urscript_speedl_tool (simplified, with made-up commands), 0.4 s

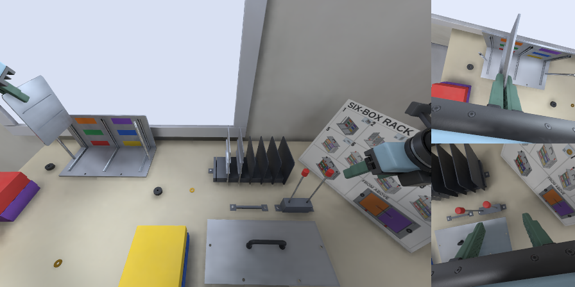R 344 322 235, 0 93 37, 100 0 0, 66. L -557 247 445, 0 91 41, 100 1 -1, 3. Base. Head 0 44. Camera 591, 0 69 72, 100 0 0

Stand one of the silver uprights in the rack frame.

right: speedl(in_tool([0.000, 0.000, 0.000, 0.00, 0.00, 0.00]), a=5)
right: rq_move(102)
left: speedl(in_tool([0.059, -0.123, -0.001, 0.00, 0.00, 0.00]), a=5)
left: rq_move(254)
set_base([0.000, 0.000, 0.000])
set_head([0.00, 0.00])
